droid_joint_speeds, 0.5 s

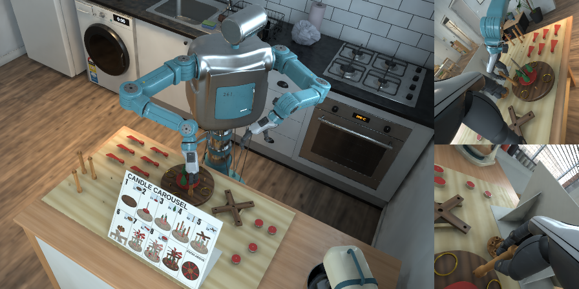R joints 96 65 -101 115 -128 67 -109, 500 -318 1050, -1 -1 -100, 98 -19 0, 5, tips 15 35 124, 24 56 125, 6 56 125. L joints 95 14 -74 78 102 -72 -23, 478 -48 1181, 0 0 -100, -5 100 0, 96, tips 15 12 123, 21 -106 124, 4 -106 125. Torso joints 387. Base. Camera 1460 -623 2264, -66 27 -70, 31 95 8

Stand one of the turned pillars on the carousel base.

[-0.02, -0.03, 0.00, -0.01, -0.02, 0.00, 0.03, 1.00, 0.000, 0.000, 0.000, 0.000, 0.000, 0.000, 0.000, 0.000, 0.000, 0.00, 0.00, 0.00, 0.00, 0.00, 0.00, 0.00, 0.00, 0.000, 0.000, 0.000, 0.000, 0.000, 0.000, 0.000, 0.000, 0.000, 0.000, 0.000, 0.000, 0.000]
